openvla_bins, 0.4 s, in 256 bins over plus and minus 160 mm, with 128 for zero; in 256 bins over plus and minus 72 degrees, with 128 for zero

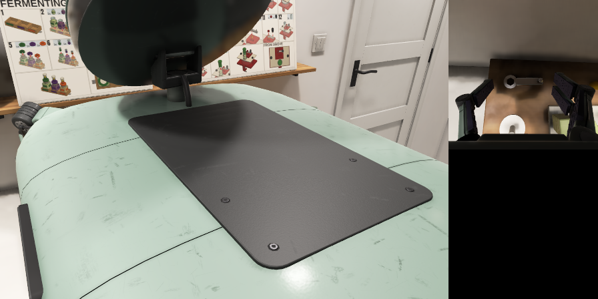R -623 41 1221, -25 54 80, 85 -27 45, 106. Base. Camera 632, 3 -90 -44

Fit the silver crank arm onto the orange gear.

124 141 142 128 128 128 209 128 128 128
